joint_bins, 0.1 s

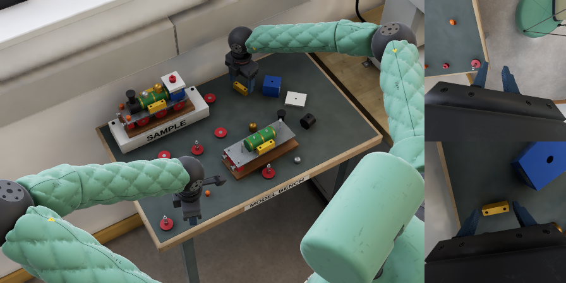R joints 84 51 -108 73 -87 67 109, 890 -501 37, 0 0 -100, -100 -6 0, 74. L joints 115 22 -130 127 92 -52 151, 556 11 173, 1 0 -100, -82 58 -1, 31. Torso joints 801. Base. Camera -73 438 1552, 45 -37 -81, -67 -74 -4

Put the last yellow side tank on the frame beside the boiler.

127 128 128 128 128 127 129 171 128 128 128 128 128 128 128 71 128 128 128 128
